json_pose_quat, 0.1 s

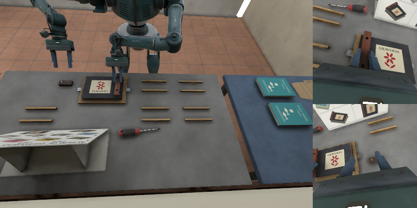R 452 -359 997, 70 0 -71, 0 -100 -1, 60. L 488 -92 931, 77 1 -64, 0 -100 -1, 25. Base. Camera 1033 54 1583, -51 8 -85, 4 100 7
{"right": {"position": [0.452, -0.359, 0.997], "rotation": [0.003, -0.925, 0.001, -0.380], "gripper": 0.060}, "left": {"position": [0.488, -0.092, 0.931], "rotation": [0.004, -0.905, 0.001, -0.425], "gripper": 0.025}, "base": [0.000, 0.000, 0.000]}

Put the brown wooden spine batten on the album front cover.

{"left": {"position": [0.489, -0.085, 0.923], "rotation": [0.005, -0.905, 0.000, -0.425], "gripper": 0.012}}
